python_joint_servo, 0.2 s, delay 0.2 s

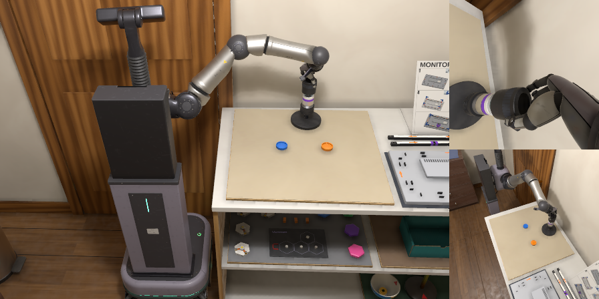R joints 154 37 -89 66 66 -88 -133, 252 -633 210, 13 -26 -96, 89 46 0, 34, tips 12 8 105, 12 71 106, 5 37 53, -9 36 48. Torso joints 637. Base. Camera -1313 -383 1174, 76 5 -64, 4 -100 -3
arm.servo_j([2.687, 0.639, -1.562, 1.148, 1.145, -1.544, -2.317])
arm.gripper.move(0.034)
arm.move_thumb(0.012, 0.008, 0.105)
arm.move_index(0.012, 0.071, 0.106)
arm.move_middle(0.005, 0.037, 0.053)
arm.move_ring(-0.009, 0.036, 0.048)
torso.move(0.637)
base.move(0.000, 0.000, 0.000)

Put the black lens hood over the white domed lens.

arm.servo_j([2.682, 0.651, -1.544, 1.192, 1.144, -1.507, -2.362])
arm.gripper.move(0.019)
arm.move_thumb(0.013, 0.030, 0.102)
arm.move_index(0.014, 0.049, 0.103)
arm.move_ring(-0.009, 0.035, 0.048)
